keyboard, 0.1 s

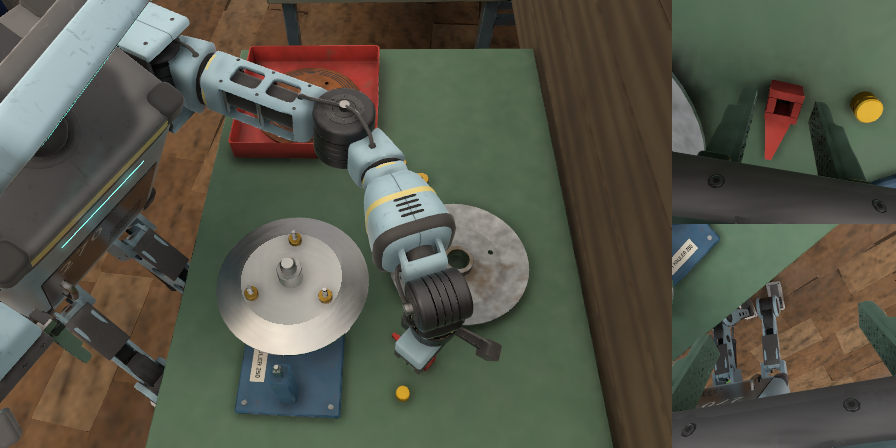R -329 527 143, 0 100 0, -49 0 -87, 110. L 97 851 300, 1 100 0, -69 0 -72, 42. Base. Camera 882, -5 84 55, 100 6 0

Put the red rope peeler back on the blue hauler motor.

L> f2 w1
